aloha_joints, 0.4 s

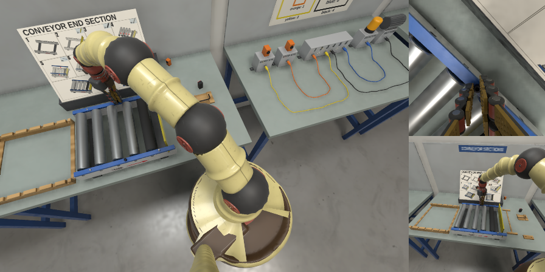R joints -10 45 20 58 0 57 163, 773 130 104, -1 0 -100, 44 -90 0, 10. Torso joints 284. Base. Camera 30 155 905, 34 -28 -90, -62 -78 1
[-0.171, 0.788, 0.356, 1.006, 0.001, 0.992, 2.853, 0.07, 0.284, 0.000, 0.000, 0.000]

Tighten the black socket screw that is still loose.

[-0.172, 0.787, 0.355, 1.006, 0.000, 0.991, 2.854, 0.19, 0.284, 0.000, 0.000, 0.000]
